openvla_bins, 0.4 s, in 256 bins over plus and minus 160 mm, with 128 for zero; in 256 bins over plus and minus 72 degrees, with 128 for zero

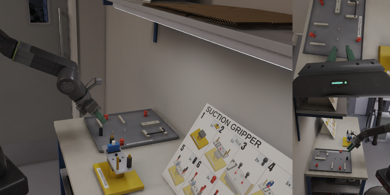R -185 86 1183, 44 65 62, 56 34 -75, 30. Base. Camera 644, 6 -92 -38

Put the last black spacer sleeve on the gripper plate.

120 146 157 127 126 127 69 128 128 128
